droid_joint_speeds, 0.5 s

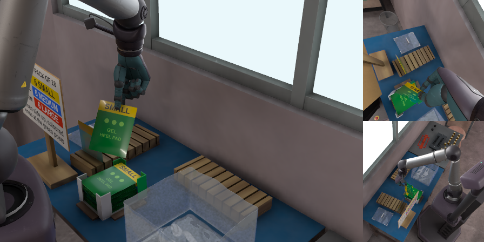R joints 5 23 42 101 -12 58 -4, 391 210 225, -44 -32 -84, 59 61 -54, 0, tips 15 39 124, 16 54 125, 7 45 64, -11 42 57, -22 41 52. Torso joints 684. Base. Camera 51 -711 707, 43 77 -48, 87 -49 1

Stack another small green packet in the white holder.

[-0.19, -0.08, -0.20, 0.13, -0.15, -0.05, 0.73, 1.00, 0.000, 0.000, 0.000, 0.000, 0.000, 0.000, 0.000, 0.000, 0.000, 0.000, 0.000, 0.000, 0.000, 0.000, 0.000, 0.000, 0.000, 0.000, 0.000]
